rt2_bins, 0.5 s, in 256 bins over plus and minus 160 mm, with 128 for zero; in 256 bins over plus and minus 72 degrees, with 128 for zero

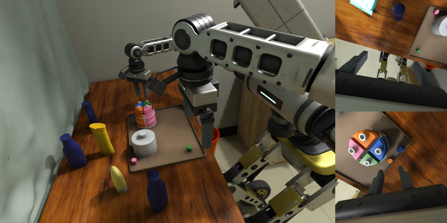R 485 -382 122, 0 0 -100, 75 -66 0, 36. L 387 115 282, 0 0 -100, 0 -100 0, 110. Base. Camera 505 464 585, -12 -81 -57, -97 22 -11

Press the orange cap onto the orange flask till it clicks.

0 124 119 89 128 128 187 172 128 128 128 128 128 128 0 128 128 128
